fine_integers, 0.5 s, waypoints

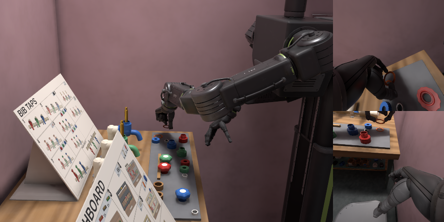R 207 -198 -25, -3 54 -84, 84 -44 -31, 81, tips 13 -10 103, 18 89 104, 3 90 105, -11 90 102, -24 88 86. L 423 -188 48, 0 0 -100, -24 97 0, 18, tips 14 -18 91, 14 -60 92, 5 -38 54, -8 -35 48, -18 -34 44. Camera 573 1100 570, -11 -94 -33, -99 10 3
20728,-19842,-2477,-22848,-12557,-3344,8060,1255,-1038,10328,1774,8900,10427,331,8963,10528,-1054,8991,10217,-2367,8785,8576,42319,-18847,4760,3748,-31166,-56,1849,1366,-1777,9069,1378,-6023,9180,523,-3750,5357,-819,-3500,4775,-1814,-3405,4356

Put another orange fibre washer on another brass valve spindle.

20715,-19851,-2479,-22859,-12561,-3336,8060,1252,-1034,10330,1776,8898,10428,330,8961,10529,-1056,8989,10218,-2368,8783,8577,55721,-10645,17954,11922,-29021,-48,321,1371,-2110,8947,1435,-5455,9006,525,-3752,5348,-827,-3465,4827,-1787,-3409,4358
